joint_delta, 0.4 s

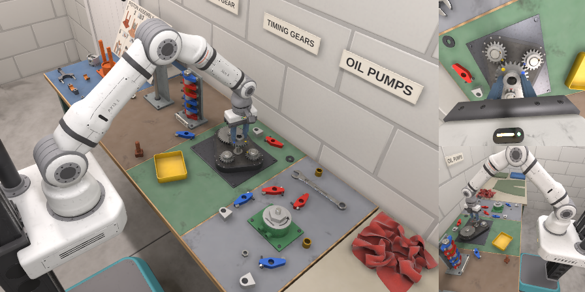R joints 1 46 89 1 45 -81, 663 -8 115, 0 1 -100, -98 19 1, 36. Torso joints 558. Base. Camera 0 -792 1009, 43 59 -68, 81 -58 1

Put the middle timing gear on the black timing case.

R499504502500494501492 B500500500
